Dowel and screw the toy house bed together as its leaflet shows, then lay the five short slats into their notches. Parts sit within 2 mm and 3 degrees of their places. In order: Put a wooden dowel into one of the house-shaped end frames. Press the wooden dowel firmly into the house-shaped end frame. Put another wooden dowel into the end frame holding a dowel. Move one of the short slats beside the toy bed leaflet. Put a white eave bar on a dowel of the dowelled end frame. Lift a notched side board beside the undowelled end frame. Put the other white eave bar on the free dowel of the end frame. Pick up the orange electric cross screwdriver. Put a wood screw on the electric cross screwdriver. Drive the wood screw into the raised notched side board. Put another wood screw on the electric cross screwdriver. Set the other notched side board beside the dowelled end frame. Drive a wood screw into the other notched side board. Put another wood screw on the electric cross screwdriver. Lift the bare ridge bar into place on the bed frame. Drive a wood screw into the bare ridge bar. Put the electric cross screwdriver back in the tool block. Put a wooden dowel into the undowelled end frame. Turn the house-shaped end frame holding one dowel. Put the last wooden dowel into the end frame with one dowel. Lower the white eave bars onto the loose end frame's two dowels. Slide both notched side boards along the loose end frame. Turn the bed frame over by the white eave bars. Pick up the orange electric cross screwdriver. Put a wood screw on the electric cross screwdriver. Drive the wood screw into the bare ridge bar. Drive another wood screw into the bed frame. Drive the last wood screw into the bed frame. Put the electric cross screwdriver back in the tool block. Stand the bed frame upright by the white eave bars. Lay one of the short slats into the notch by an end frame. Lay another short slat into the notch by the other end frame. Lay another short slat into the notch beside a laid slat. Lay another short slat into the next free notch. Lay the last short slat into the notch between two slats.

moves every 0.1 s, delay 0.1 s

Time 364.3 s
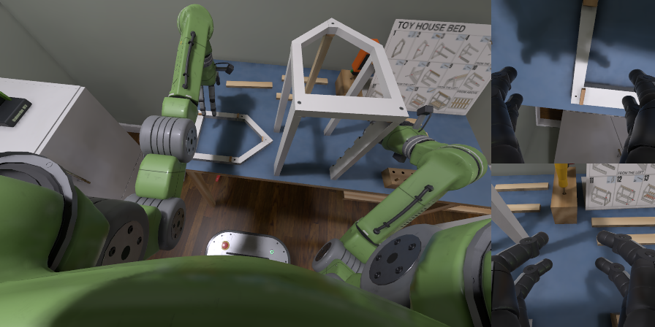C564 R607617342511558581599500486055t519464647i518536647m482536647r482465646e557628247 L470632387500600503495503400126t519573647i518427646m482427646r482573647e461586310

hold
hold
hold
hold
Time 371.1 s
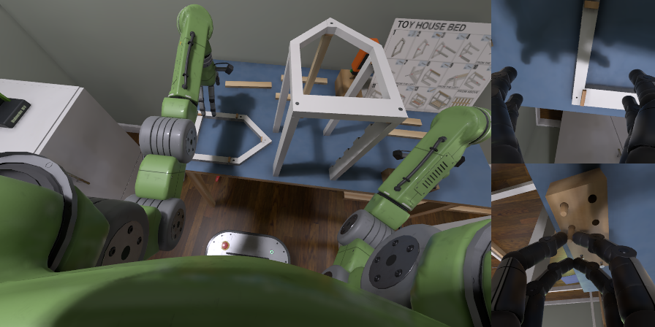C564 R635639307533594488534500594005t519487646i518507646m482506647r482494647e569612261 L469632387500600503495503400126t519573647i518427646m482427646r482573647e460586310

hold
hold
hold
hold
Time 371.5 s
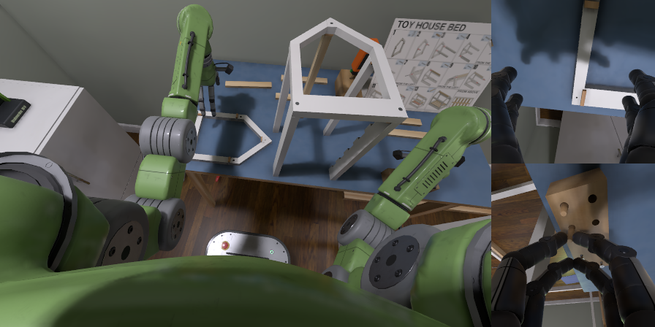C564 R635638307533594488534500594005t519487646i518507646m482506647r482494647e569612261 L469632387500600503495503400126t519573647i518427646m482427646r482573647e460586310

hold
hold
hold
hold
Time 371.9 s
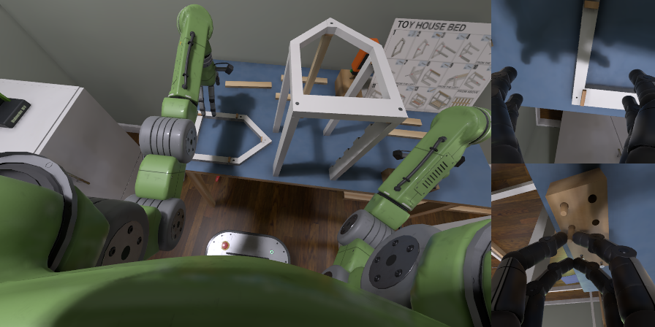C564 R635638307533594488534500594005t519487646i518507646m482506647r482494647e569612261 L469632387500600503495503400126t519573647i518427646m482427646r482573647e460586310

hold
hold
hold
hold
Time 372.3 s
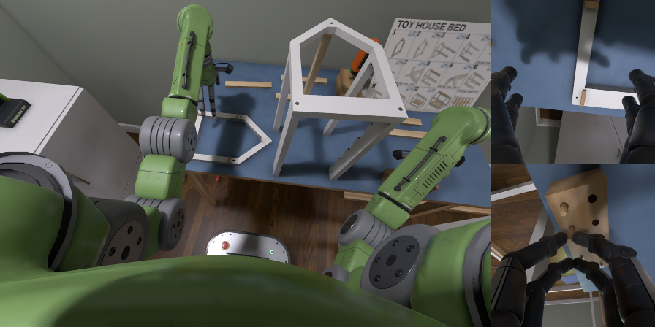C564 R635638307533594488534500594005t519487646i518507646m482506647r482494647e569612261 L469632387500600503495503400126t519573647i518427646m482427646r482573647e460586310

hold
hold
hold
R499497499 L497499499500499499500
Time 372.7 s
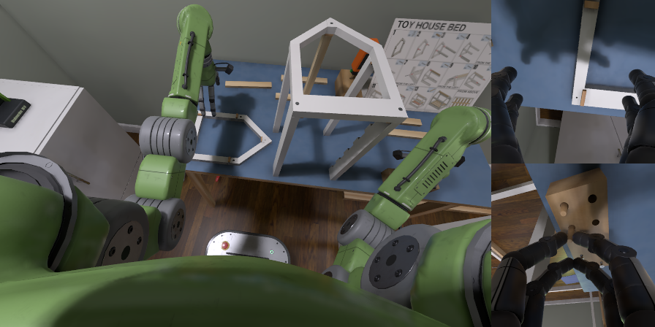C564 R635638307533594488534500594005t519487646i518507646m482506647r482494647e569612261 L469632387500600503495503400126t519573647i518427646m482427646r482573647e460586310

R499483499 L486495498502495494500
R500470499502500500500 L474491496504491487500
R500468498510501499500e499484494 L465488495506486481500e485502493
R500473496519502498500 L463487495508483478500
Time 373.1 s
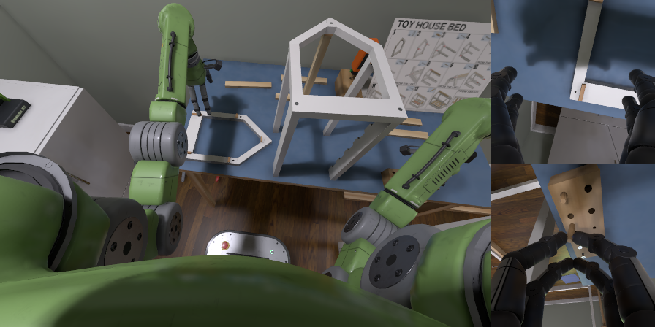C564 R636630306533594491534497594005t519487646i518507647m482506647r482494647e569609262 L462629386512599508505507400126t519573647i518427646m482427646r482573647e455586307

R503478495526503496500 L463488495509482476500
R506480495529503495500 L465489495508482475500
R508478495530503493500e493509487 L466489496508482475500e475513480
R510476496530503490500 L466490496508482476500
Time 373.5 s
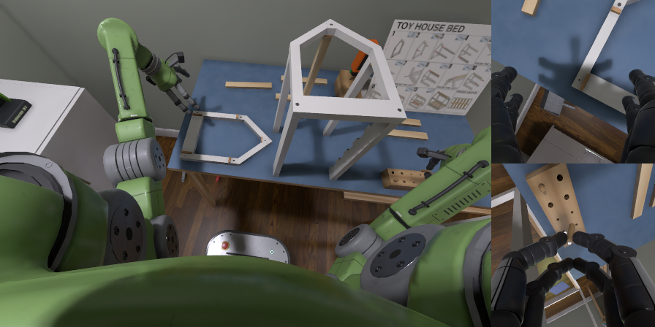C564 R638621306539588526536460584005t519487646i518507647m482506647r482494647e566611253 L448624385542587527536511407126t519573647i518427646m482427646r482573647e443590298

R510471496529503487500 L467490495507482477500
R510465496528503485500 L468489495507484478500
R509461497526503483500t500504499i500494498m500492497r500509497 L469490496507486481500
R508455498524503480500t500505498m500491496r500509496 L473492497505489485500
